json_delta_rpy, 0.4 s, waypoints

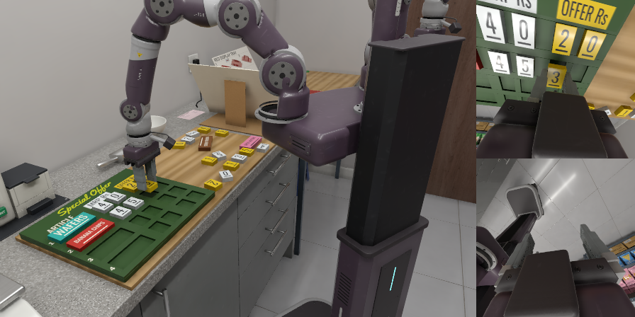R 96 -431 1223, 0 0 -100, 0 -100 0, 94. L 297 479 978, 0 -1 -100, 51 -86 1, 33. Base. Camera -610 730 1493, 76 -47 -44, -53 -85 -2

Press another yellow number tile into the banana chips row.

{"right": {"position": {"x": 0.0, "y": 0.1, "z": 0.0}}, "left": {"position": {"x": 1.0, "y": -1.8, "z": -17.6}, "grip": 0.00}}
